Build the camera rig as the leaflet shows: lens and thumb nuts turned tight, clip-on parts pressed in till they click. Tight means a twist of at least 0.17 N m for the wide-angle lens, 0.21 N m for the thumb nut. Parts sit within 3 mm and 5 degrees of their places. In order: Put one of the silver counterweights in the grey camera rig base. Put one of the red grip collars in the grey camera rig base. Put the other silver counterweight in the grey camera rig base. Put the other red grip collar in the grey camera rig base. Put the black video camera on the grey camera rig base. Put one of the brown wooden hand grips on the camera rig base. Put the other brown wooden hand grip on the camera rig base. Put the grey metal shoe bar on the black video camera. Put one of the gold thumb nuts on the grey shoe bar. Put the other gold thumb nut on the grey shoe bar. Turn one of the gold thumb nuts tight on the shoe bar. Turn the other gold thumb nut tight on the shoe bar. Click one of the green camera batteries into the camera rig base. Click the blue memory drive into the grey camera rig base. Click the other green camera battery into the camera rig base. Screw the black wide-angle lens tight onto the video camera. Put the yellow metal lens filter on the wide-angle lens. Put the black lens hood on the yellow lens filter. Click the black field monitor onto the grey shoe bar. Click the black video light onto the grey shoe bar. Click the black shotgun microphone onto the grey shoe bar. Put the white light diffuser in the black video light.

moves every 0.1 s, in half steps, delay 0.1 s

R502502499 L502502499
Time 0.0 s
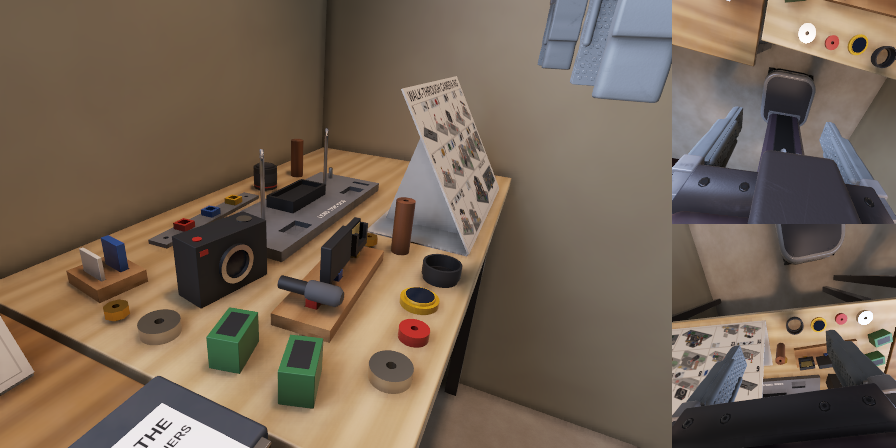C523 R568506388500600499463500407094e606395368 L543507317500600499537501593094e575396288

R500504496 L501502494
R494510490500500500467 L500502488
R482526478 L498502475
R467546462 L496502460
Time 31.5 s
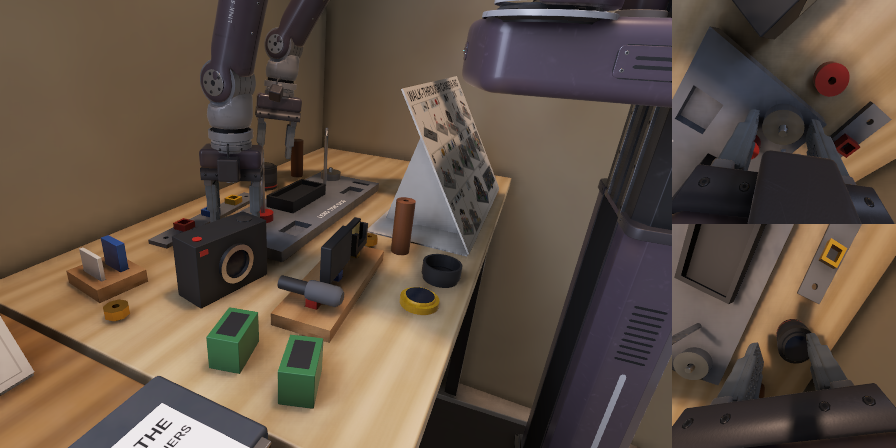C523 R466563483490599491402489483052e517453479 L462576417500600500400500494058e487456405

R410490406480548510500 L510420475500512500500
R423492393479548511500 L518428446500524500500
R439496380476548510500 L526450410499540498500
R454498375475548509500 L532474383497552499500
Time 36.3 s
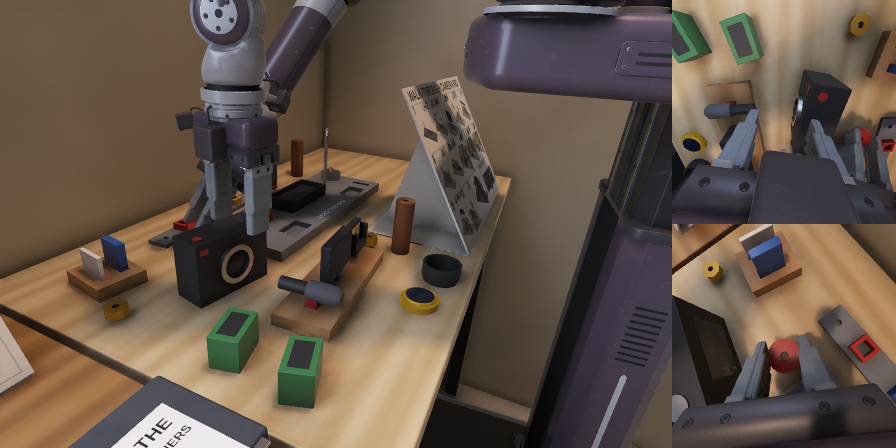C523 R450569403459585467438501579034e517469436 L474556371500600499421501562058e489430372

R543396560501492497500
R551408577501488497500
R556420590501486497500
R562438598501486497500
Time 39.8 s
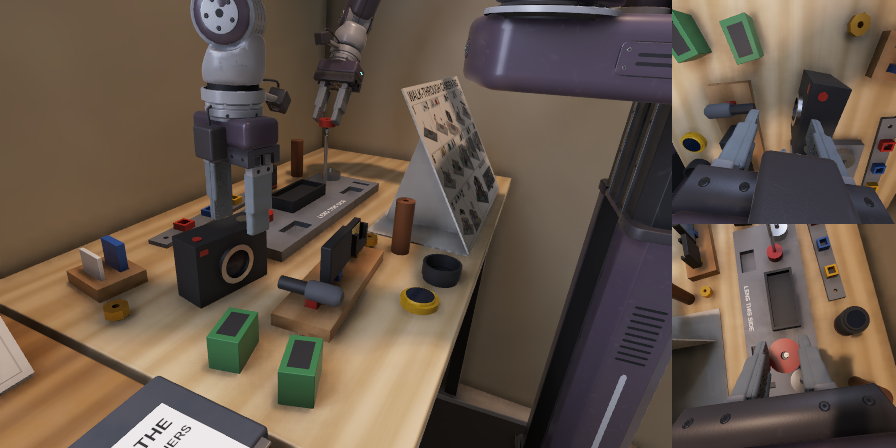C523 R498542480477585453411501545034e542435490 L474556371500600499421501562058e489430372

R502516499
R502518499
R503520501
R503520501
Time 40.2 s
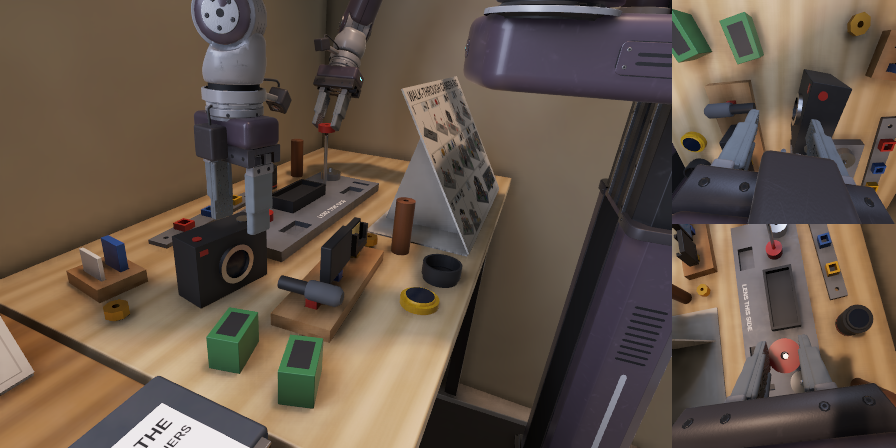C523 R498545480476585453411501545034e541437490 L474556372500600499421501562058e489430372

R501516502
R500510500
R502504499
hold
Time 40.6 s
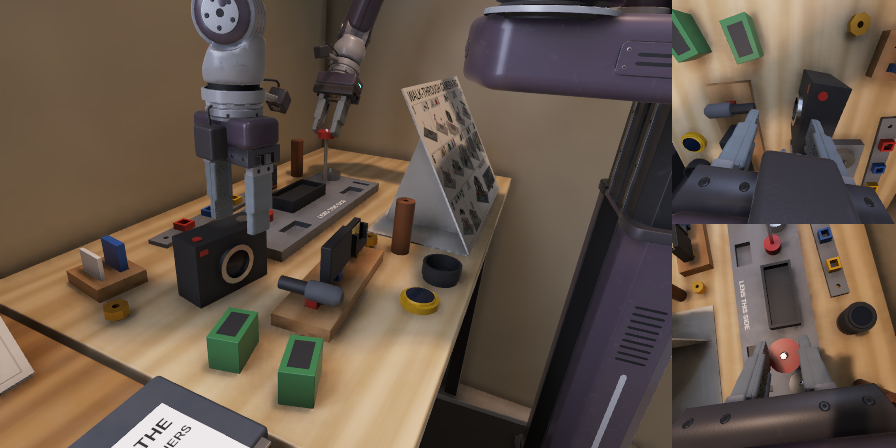C523 R498548481476585453411501545034e541440491 L474556372500600499421501562058e489430372

hold
R503526501 L499500506
R503552501 L494496513500500500512
R500576500 L484492527
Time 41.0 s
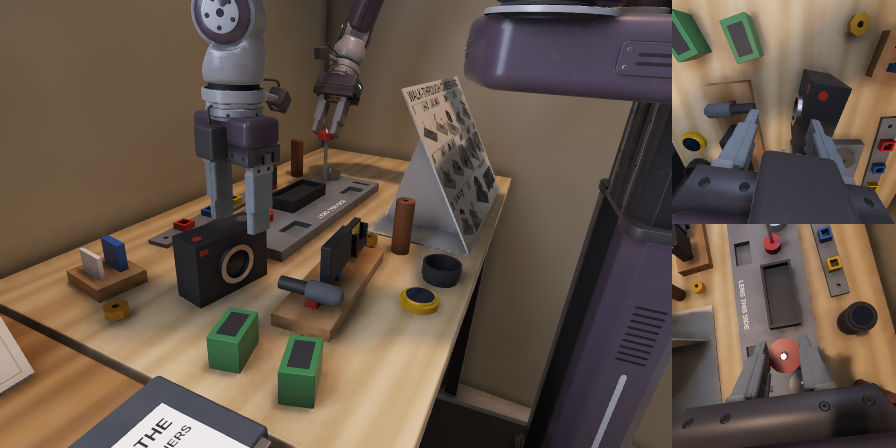C523 R498550480476585453411500545034e540441491 L474556372500600499421500562058e489430372

R500590500 L475488539
R502590499 L472488546
R502580499 L471490544503498501500
R502558499 L481494531
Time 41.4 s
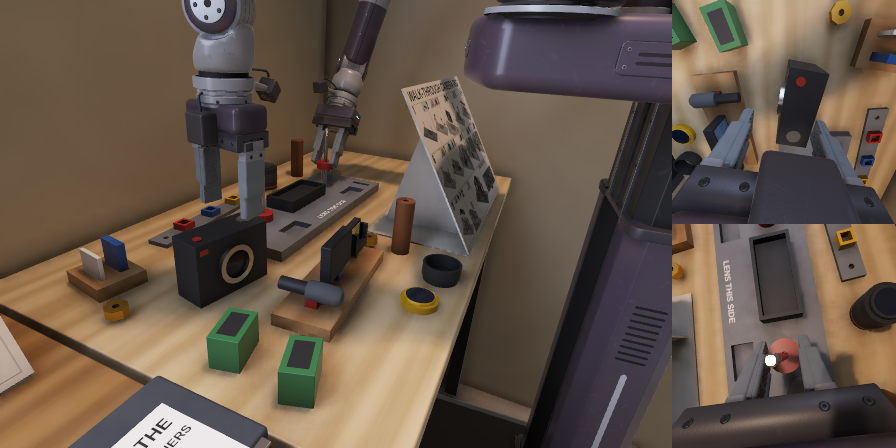C523 R498568481477585452411501545034e536457493 L469553379500600499421501562070e489429378

R502536499 L489498516
R502518499 L497502507
R502506499500500500514
R500504500500500500500 L500502500
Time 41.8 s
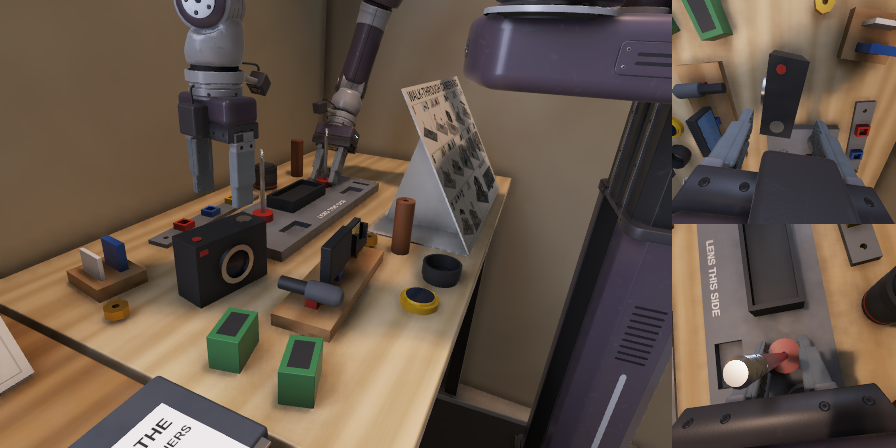C523 R498576481476585452411500545034e536465494 L466552384500600500421500561070e489429381

hold
hold
hold
hold
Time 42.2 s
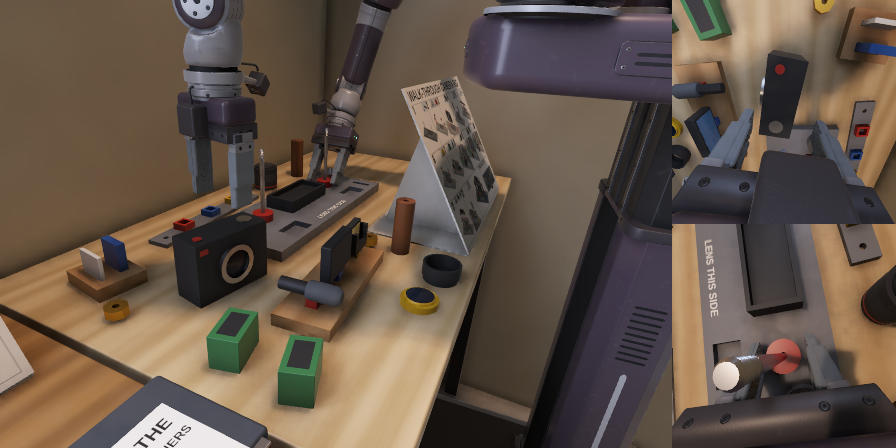C523 R497576481476585452411501545048e536465494 L466552384500600500421500561070e489430381

R504500500
R503494501
R502484499
R502462499
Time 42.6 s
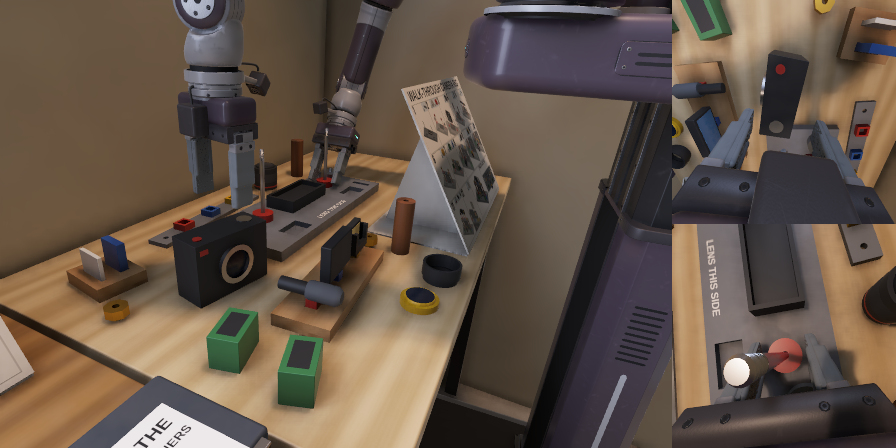C523 R498576481476585452411501545048e536465494 L466552384500600500421500561070e489430381

R502436499
R500410500
R502394499
R502388499
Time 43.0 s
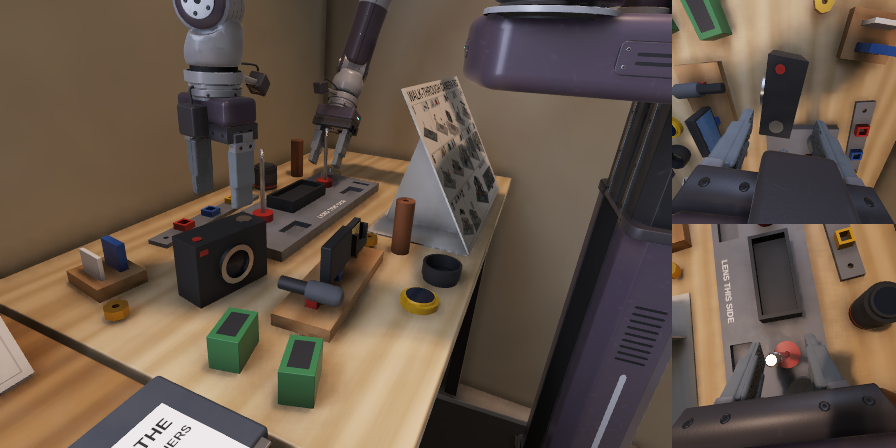C523 R498563481476585453411500546048e537452493 L466552384500600500421500561070e489430381

R501396502
R491424523508498495500
R477456550520496490500
R462492578533494484500
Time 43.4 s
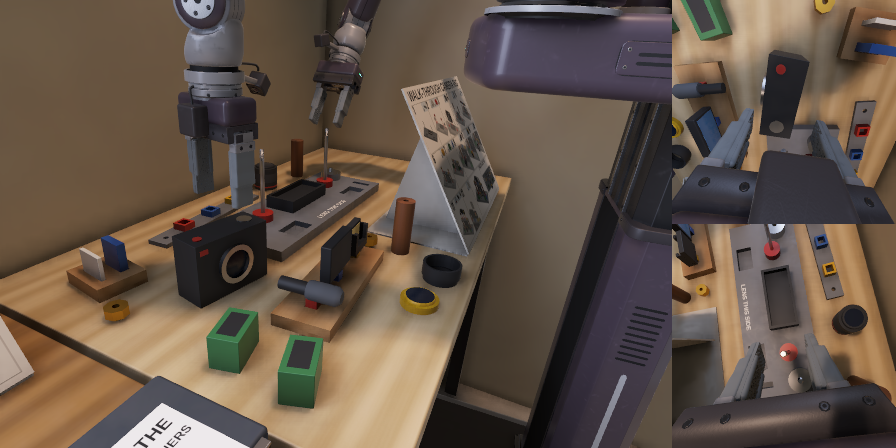C523 R497542482477586455411500545048e542434490 L466552384500600500421500561070e489430381

R452522596540494482500
R449538603543494482500
R452542601543494482500
R462542586537494484500
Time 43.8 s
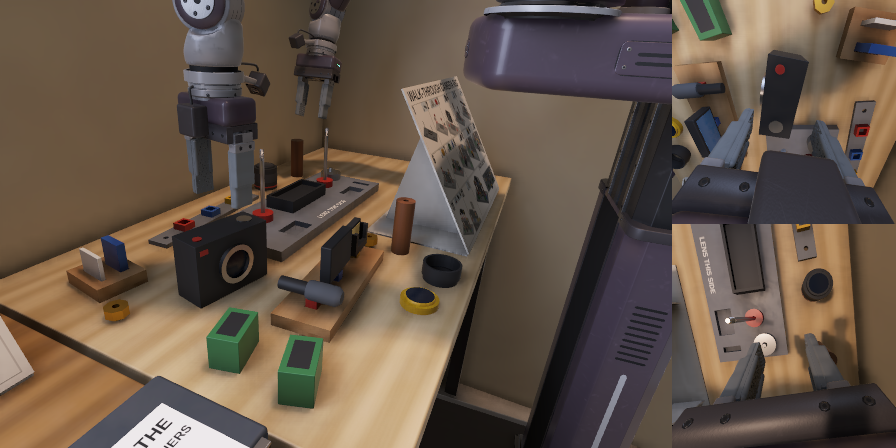C523 R488544501490597478409500541048e534437492 L466552384500600500421500561070e489430381

R472538565529496489500
R482528539520498494500
R491518520511498498500
R498510508
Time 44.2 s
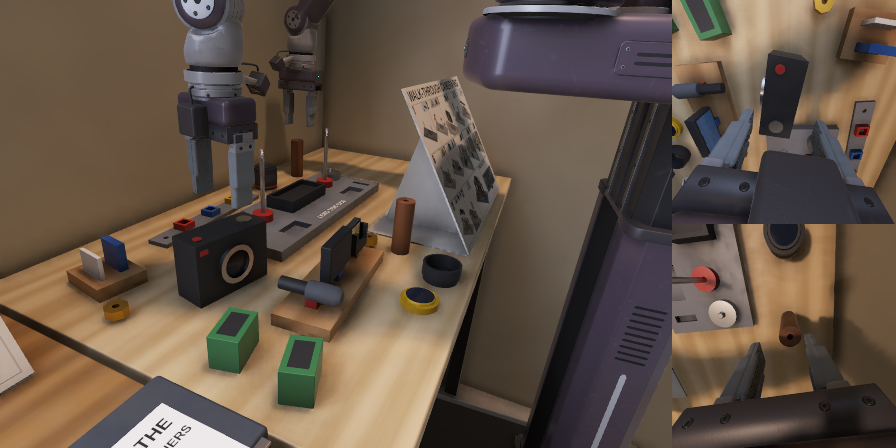C523 R481551515500600498407501538048e527448493 L466552384500600500421500561070e489429381

hold
hold
R500502500502500499500
hold
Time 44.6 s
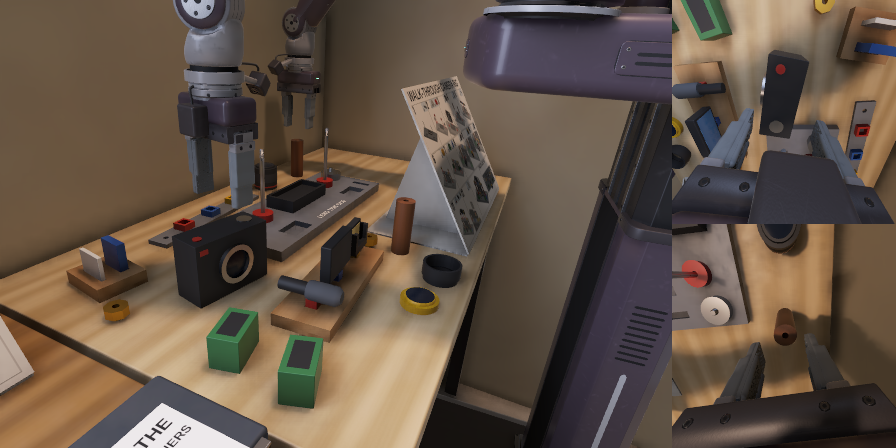C523 R480552516500600499407500537048e527449493 L466552384500600500421500561070e489429381

hold
hold
hold
L502518492
L500536486
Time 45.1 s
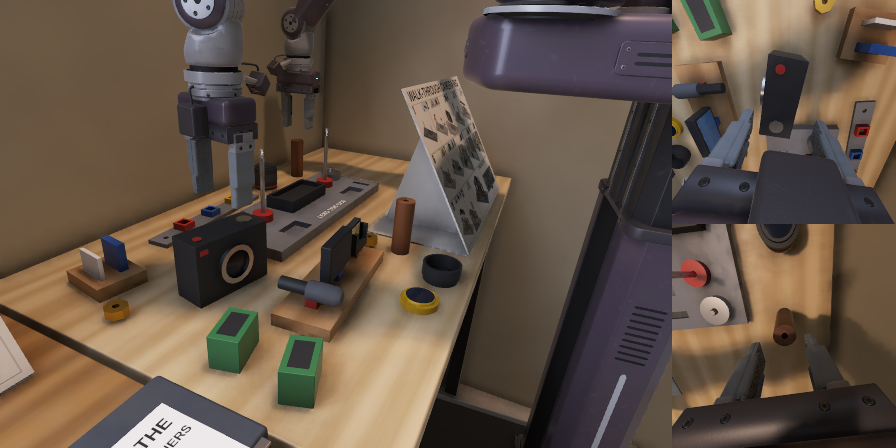C523 R480552516501600500407501537048e526450493 L466552384500600500421500561070e489429381

L500548486
L500552488500500500500
L500546493
L501532497
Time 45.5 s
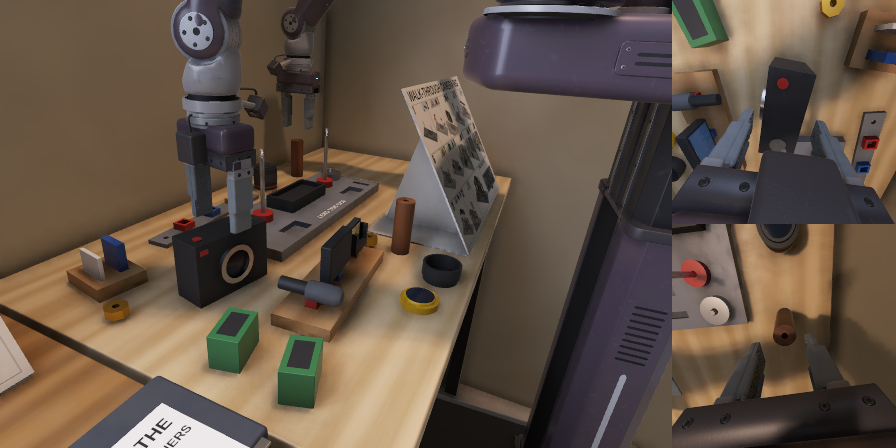C523 R480552516501600500407501537048e526450493 L466562381501600500421501561070e485437379

L502516499
L503506501500500500460
L503502501500500500460
L503500501500500500460
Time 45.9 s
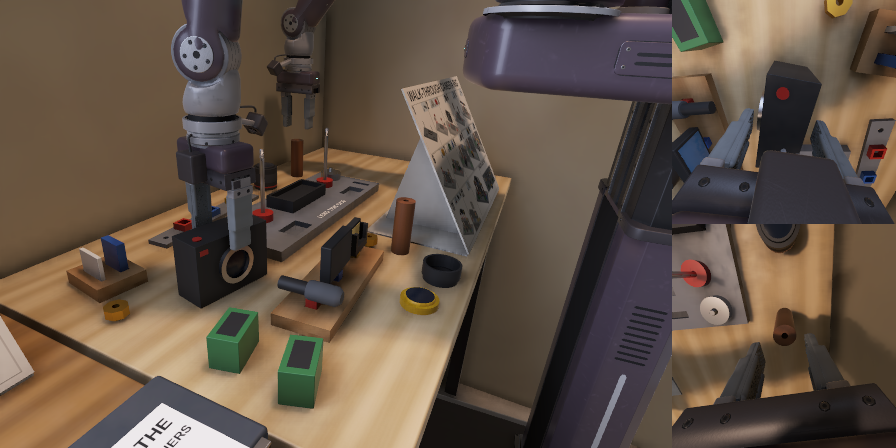C523 R480552516501600500407501537048e526450493 L466566381501600500421501561061e484441379

L502500499500500500490
L502500499500500500490
L502500499500500500490
hold
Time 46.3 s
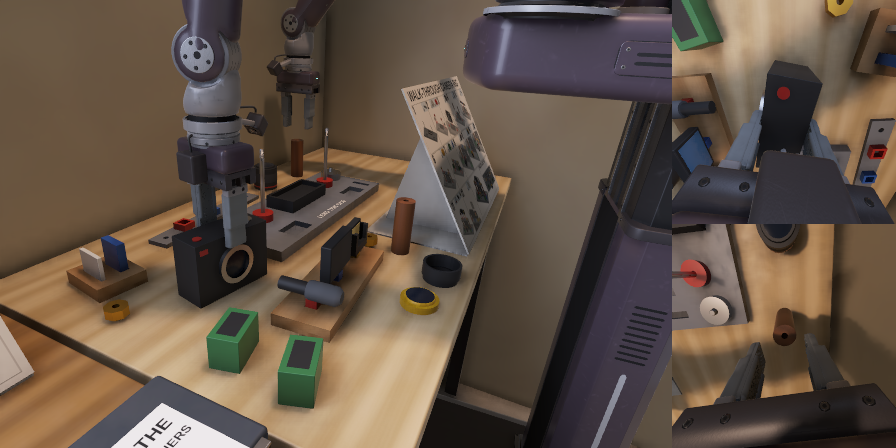C523 R480552516501600500407501537048e526450493 L466566381501600500421501561050e484441379

hold
hold
L503496501
L503486501
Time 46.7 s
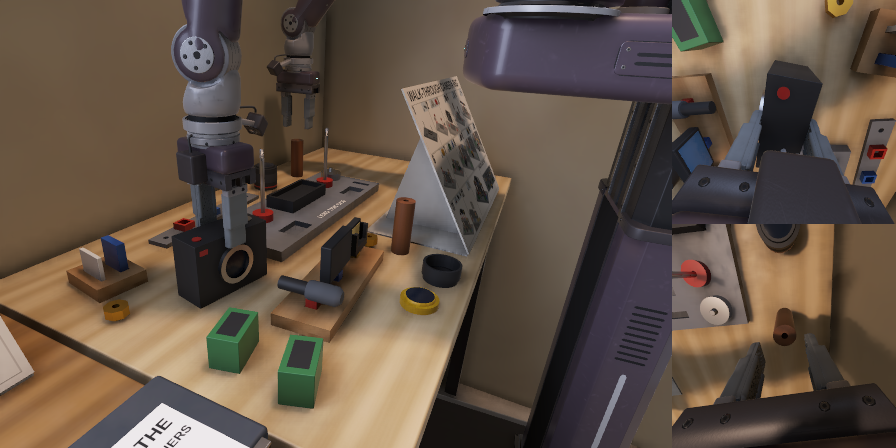C523 R480552516501600500407501537048e526450493 L466566381501600500421501561050e484441379

L505466504
L515450512
L540444534498496501500
L563448555498494501500
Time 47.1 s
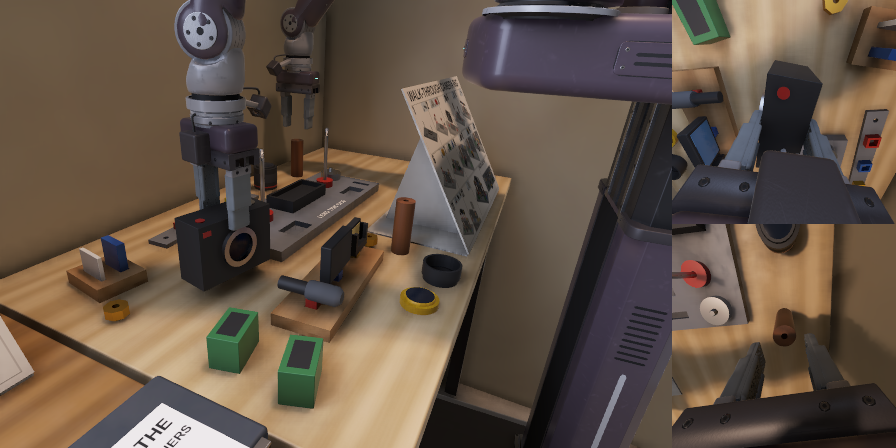C523 R480552516501600500407501537048e526450493 L468558383500600500420500561050e486436380

L576458575500494500500
L578468590502494499500
L570476600502492499500
L560482606499492498500
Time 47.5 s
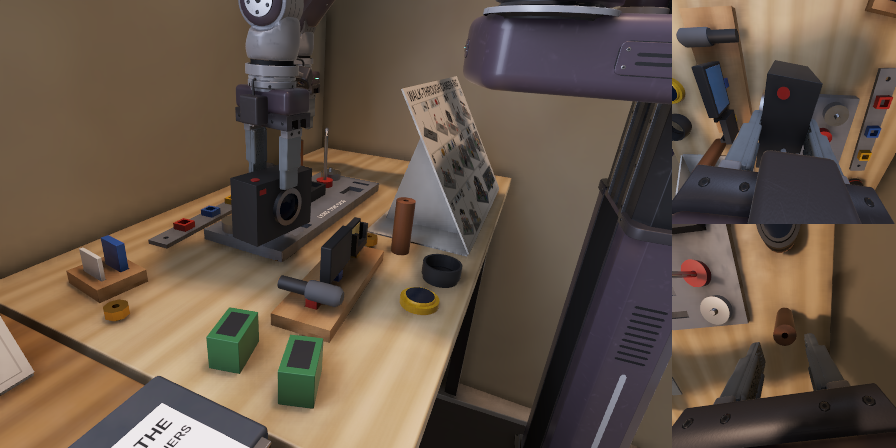C523 R480552516501600500407501537048e526450493 L483550400500600500418500557050e495425392

L544484614500492500500
L531486620502492499500
L516490622502492499500
L503494625503492501500
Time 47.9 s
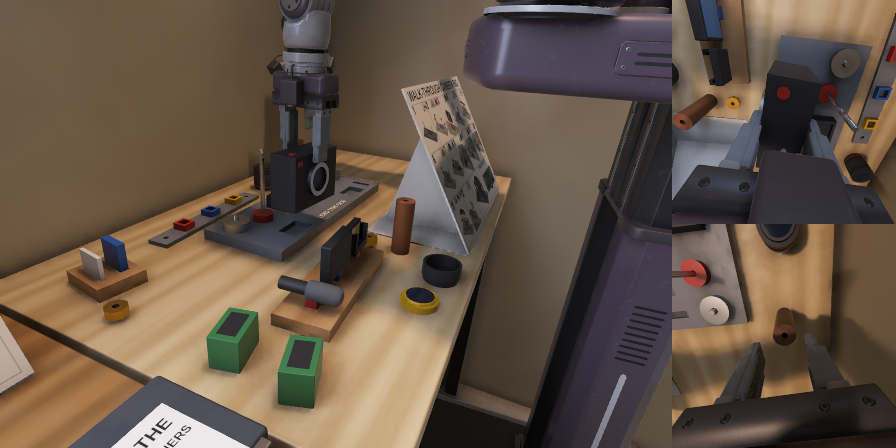C523 R480552517501600500407501537048e526450493 L491547424501600499414501551050e506423410

L490498620503492501500
L479502613503494501500
L475510591503494501500
L479516568
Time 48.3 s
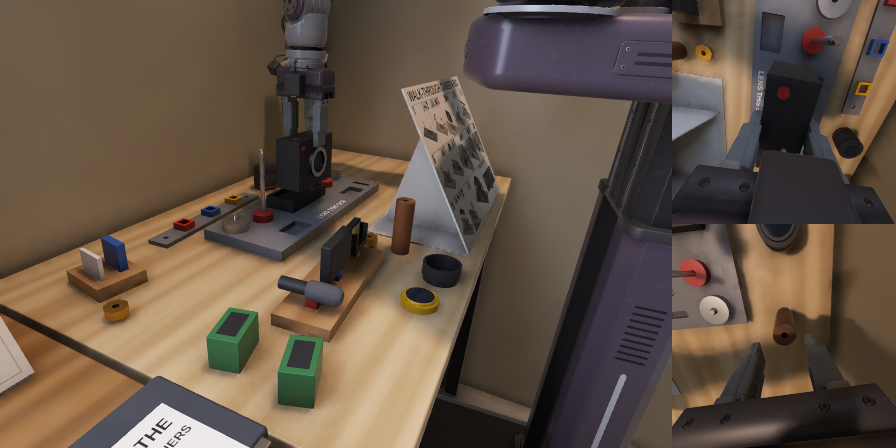C523 R480553517501600500407501537048e526450493 L488547448501600499412501547050e511428422

L487516539
L492514517501498502500
L498508504
hold
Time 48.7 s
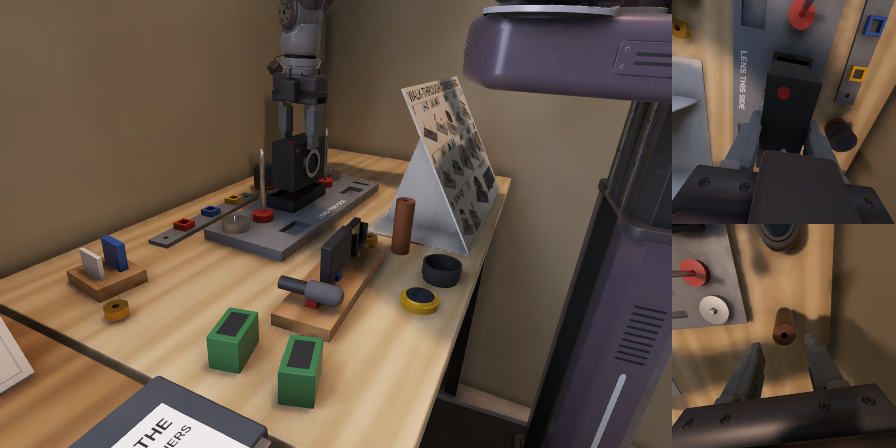C523 R480553517501600500407501537048e526450493 L486551456500600499411500545050e510435427

hold
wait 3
L500498496
hold
hold
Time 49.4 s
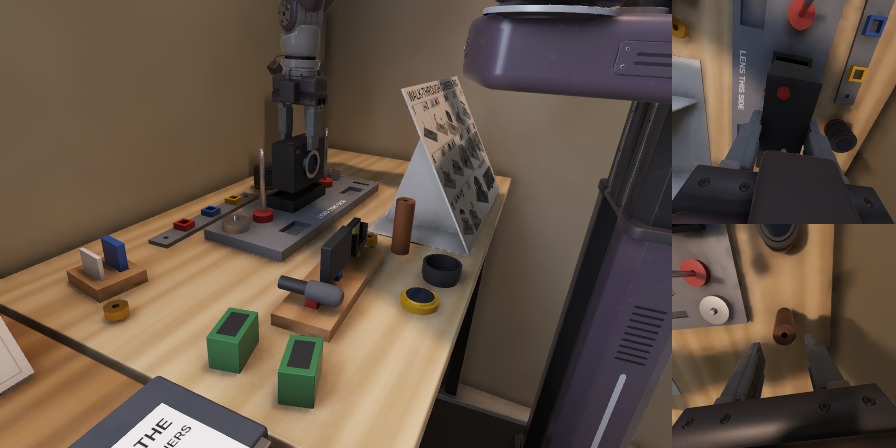C523 R480553517501600500407501537048e526450493 L486551456500600499411500545050e510435427

L501498497
hold
L501500497
L500506496
L498510494
L500510496
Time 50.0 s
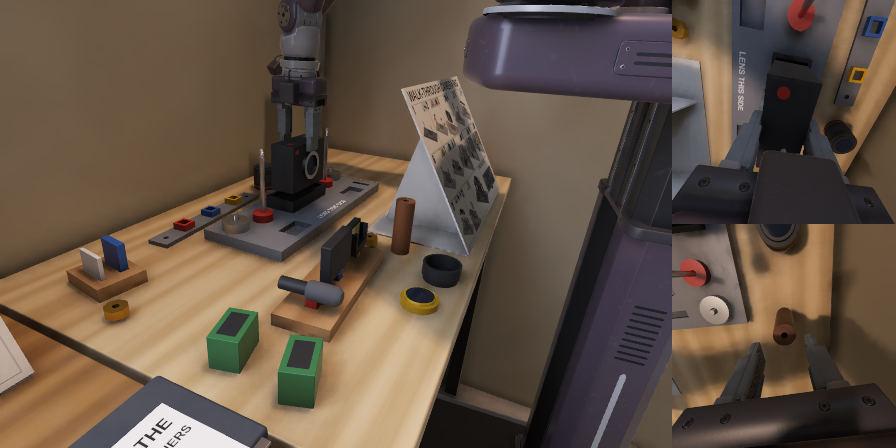C523 R480553517501600500407501537048e526450493 L485552455500600499411500545050e510436427

L501508497
L501510497
L501512497
L501512497
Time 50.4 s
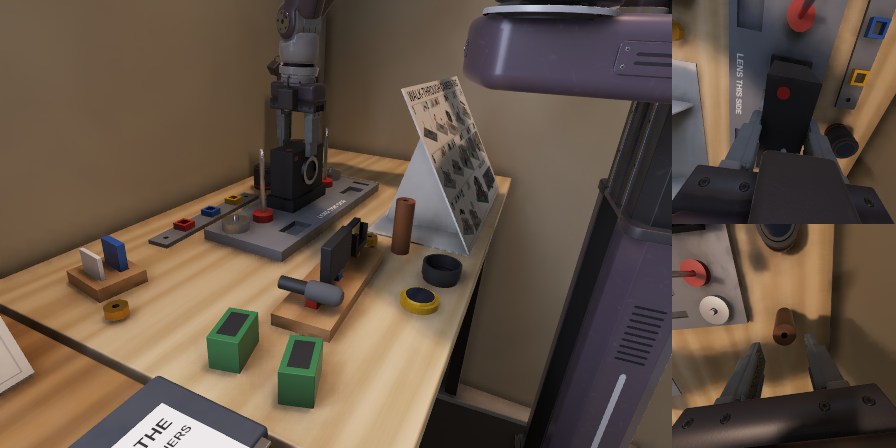C523 R480553517501600500407501537048e526450493 L485555455500600499411500545050e509438428

L502510499
hold
L502500499
hold
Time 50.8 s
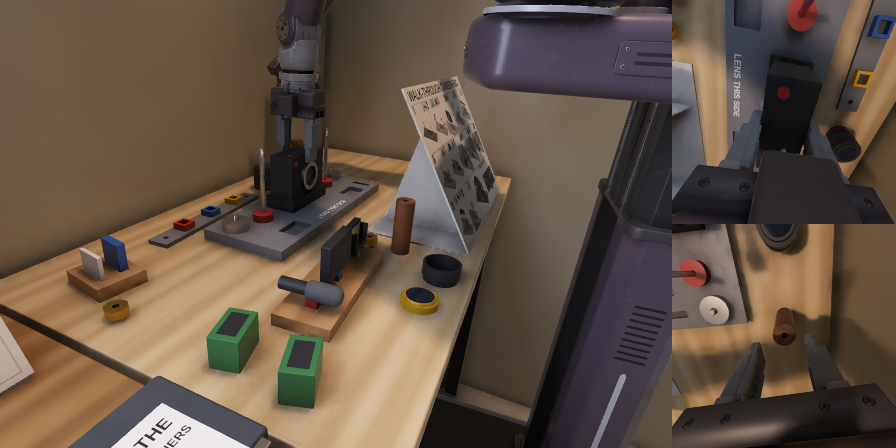C523 R480553517501600500407501537048e526450493 L485557455500600500411500545050e508440428

hold
R501516497 L501504497500500500510
R500536496
R500550496498500501500
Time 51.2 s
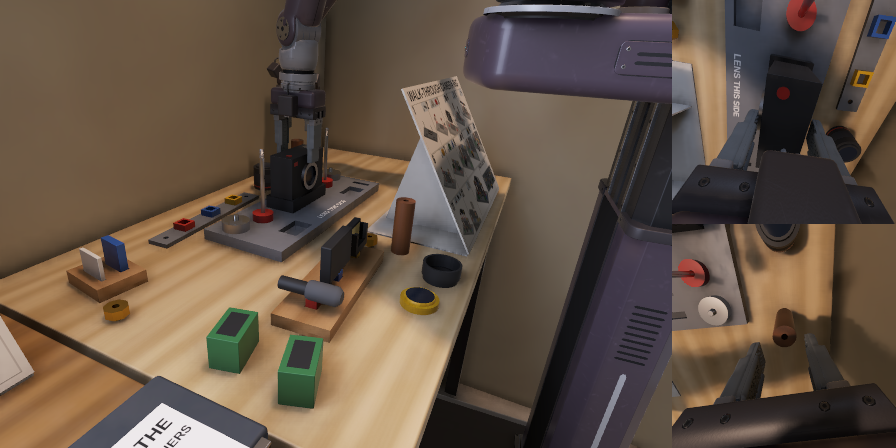C523 R480555516501600500407501537048e526451493 L485557455500600500411500545060e508440428

R499552498 L501500497
R502544499 L502492499
R501530497 L503480498
R501514497 L506456494500502500500
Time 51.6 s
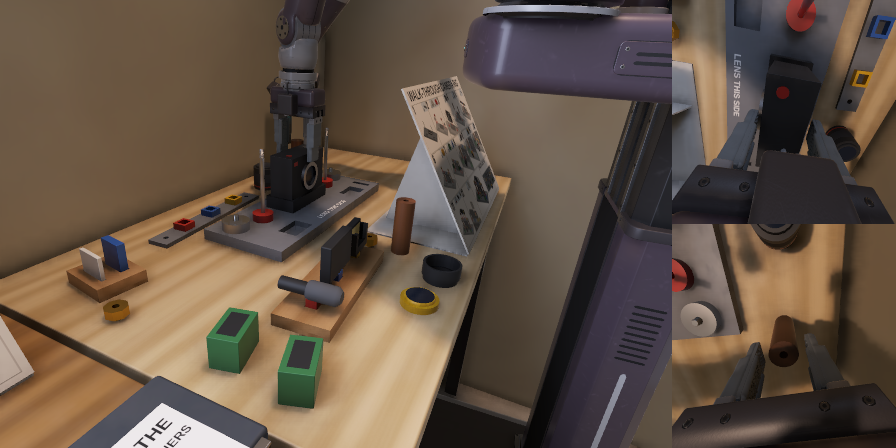C523 R480565516501600499407501537048e525459494 L485556455500600500411500545060e508440428

R501504497501500502460 L511430491501506497488
R503500498501500502460 L532414473501518490500
R502500499501500502461 L557410452504530483500
R501500497 L577410438507540477500
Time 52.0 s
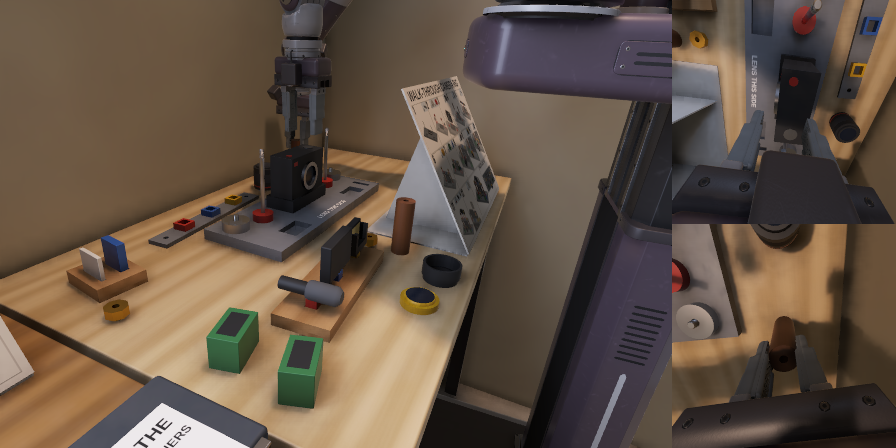C523 R480566516500600499407500537029e525461494 L489541451504600500415503553048e512428424

L584416431509544473500
L589422427512546474500
L592428425513548473500
R502494499 L596438420517550470500
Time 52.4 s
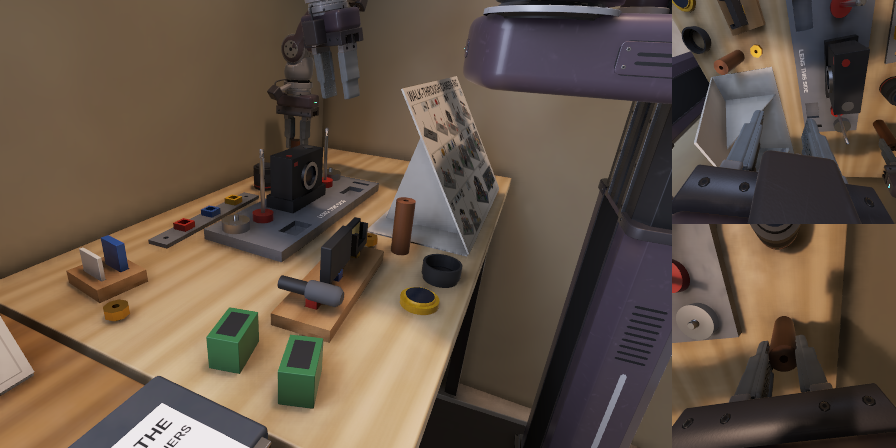C523 R480566516500600499407500537029e525461494 L507523437522598504438511578048e519409410

R503484498 L598448419521550470500
R506464491 L601474417524550471500
R513446483 L598508419525548472500
R523424465499504498500e506462491 L573558440519536478500e454534510
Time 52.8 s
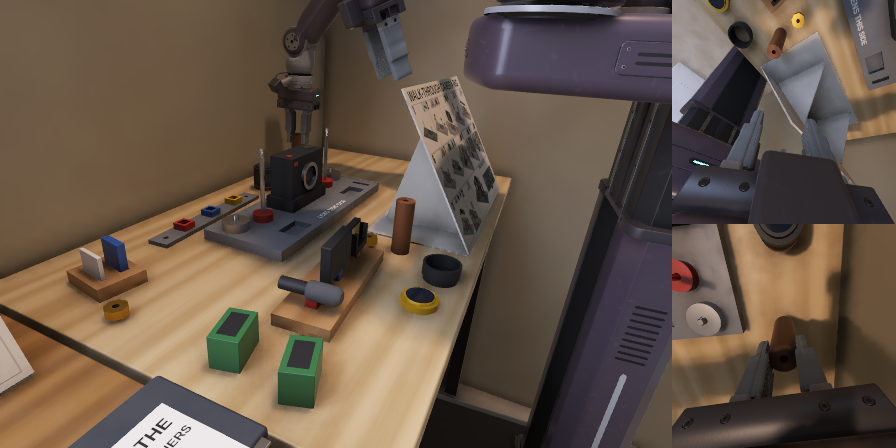C523 R481560515499600500407499537029e525457493 L527514420543590507472506596048e526400397

R535412447499506498500 L543602463511522488500e421572540
R543404437500506500500 L520624483506510494500
R549402431499506498500e534378457 L506624494502502499500e458558527
R550404426499506498500e515428479 L503610498e450598534
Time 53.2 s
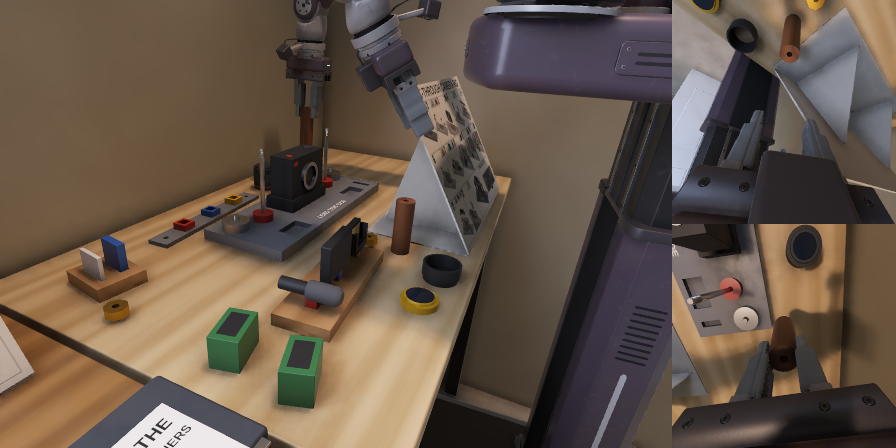C523 R488541505499600500409499541029e533439486 L536535413552585507486501599048e513414403

R553410426499506498500e552410451 L502590499
R547428435499506498500e551426456 L499560498
R542452443499504498500e540448466 L499536498
R529476460499502498500e526470477 L500516500
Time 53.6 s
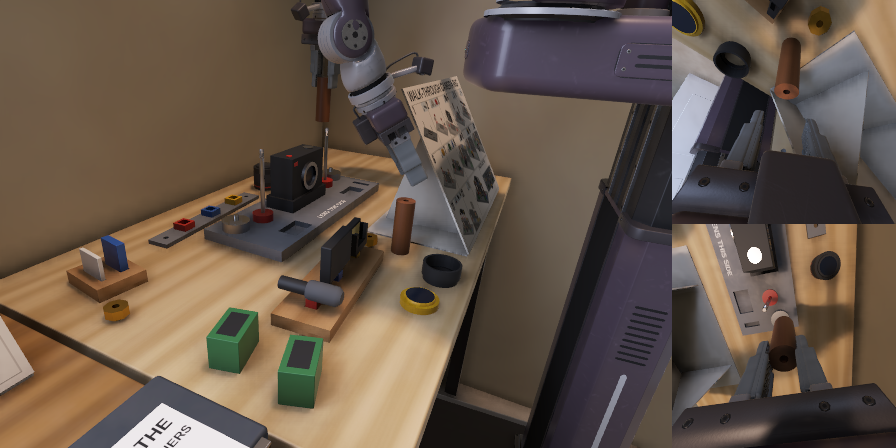C523 R497524490499600500410499544029e543419476 L536551413552585506486501599048e504432409

R517492475499502498500e513486487
R509500487e503494493
Re502496499
hold
